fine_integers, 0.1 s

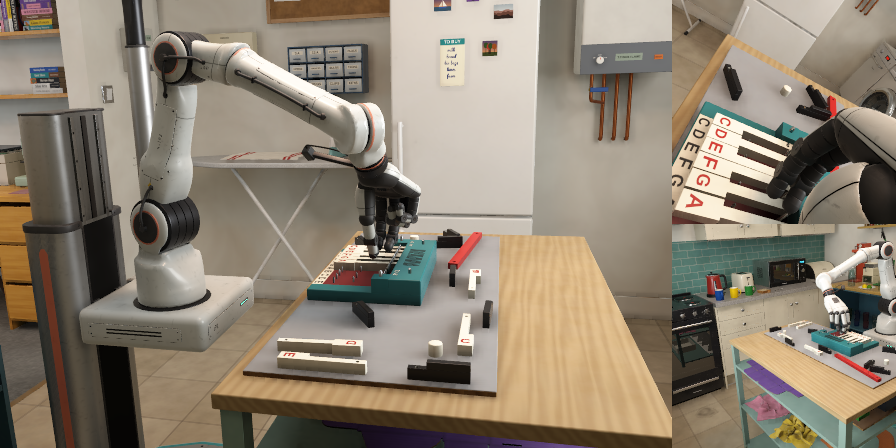R 530 26 89, -3 4 -100, 26 96 3, 26, tips 21 43 177, 34 92 178, 9 89 178, -14 58 87, -31 55 80. Base. Camera 766 -1240 434, -24 94 -22, 97 24 -3
52985,2614,8938,-4130,-30771,-494,2617,2131,4333,17705,3377,9243,17841,929,8917,17796,-1368,5780,8657,-3052,5540,7953,0,0,0

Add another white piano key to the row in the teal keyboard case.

56870,2054,9403,-8118,-30140,-388,2525,2143,4306,17706,3376,9045,17858,927,8931,17794,-1368,5790,8879,-2969,5404,8199,-8,8,1
